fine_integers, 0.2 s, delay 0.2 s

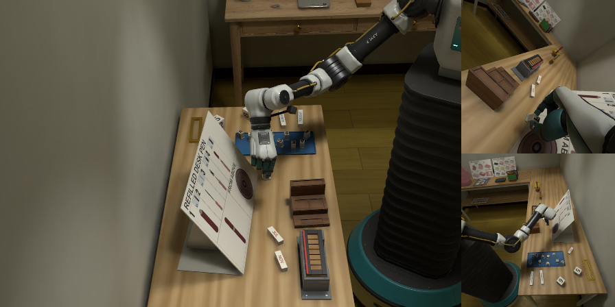R 546 -417 125, 9 -4 -99, 75 66 4, 4, tips 15 34 124, 16 60 125, 7 45 62, -10 42 56, -22 42 51. Base. Camera 1589 176 1237, -62 -43 -65, -53 85 -5
54629,-41700,12453,12580,27653,-14,377,1533,3370,12391,1557,5979,12534,654,4516,6223,-1036,4209,5615,-2182,4155,5121,0,0,0

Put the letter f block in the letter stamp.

62221,-34635,13507,13675,26933,-626,0,1626,4396,12103,1737,4923,12212,651,4519,6213,-1059,4234,5582,-2132,4128,5176,0,0,0
